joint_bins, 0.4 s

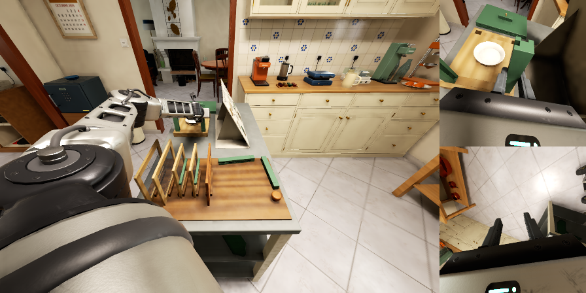R joints 138 71 -108 116 -84 97 -30, 407 -332 364, 36 -11 -93, -89 27 -38, 46. L joints 79 69 -104 57 -144 29 81, 551 698 133, 60 59 -54, 72 -69 4, 23. Torso joints 469. Base. Head 47 38. Camera 99 63 514, 54 57 -62, 73 -68 0

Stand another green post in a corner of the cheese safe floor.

128 128 128 128 128 128 128 107 120 125 131 130 103 132 149 0 128 128 128 128 128 128
